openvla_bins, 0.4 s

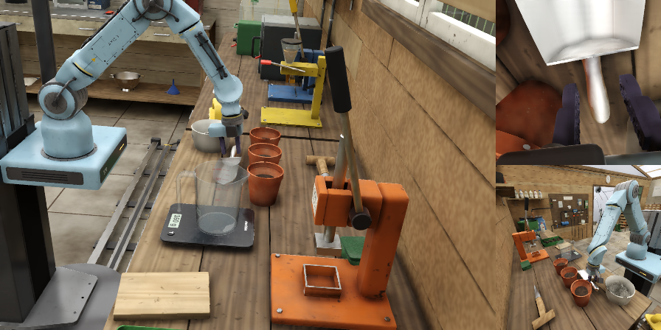R -35 -49 1474, 12 90 42, -98 4 18, 36. Camera 668, 7 -89 -45

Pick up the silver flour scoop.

126 149 125 128 128 128 127
